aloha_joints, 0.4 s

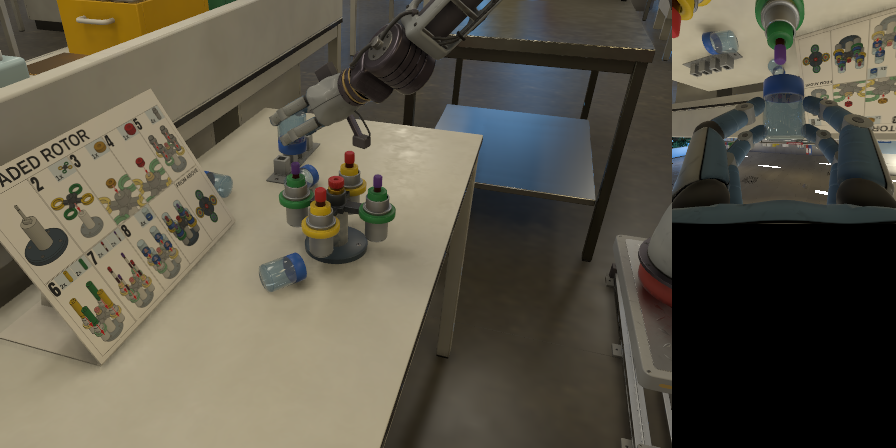R joints -5 22 117 -116 23 44, 955 -31 238, 76 -29 -58, 35 94 0, 39, tips 19 -27 146, 18 28 146, -18 28 146, -18 -28 146. Torso joints 385. Base. Camera 611 828 601, 25 -81 -52, -95 -30 0
[-0.086, 0.389, 2.039, -2.032, 0.404, 0.762, 0.31, 0.019, -0.027, 0.146, 0.018, 0.028, 0.146, -0.018, 0.028, 0.146, -0.018, -0.028, 0.146, 0.385, 0.000, 0.000, 0.000]

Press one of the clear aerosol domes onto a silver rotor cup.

[-0.086, 0.431, 2.055, -2.145, 0.433, 0.887, 0.20, 0.019, -0.011, 0.141, 0.018, 0.004, 0.139, -0.018, 0.004, 0.139, -0.018, -0.004, 0.138, 0.385, 0.000, 0.000, 0.000]
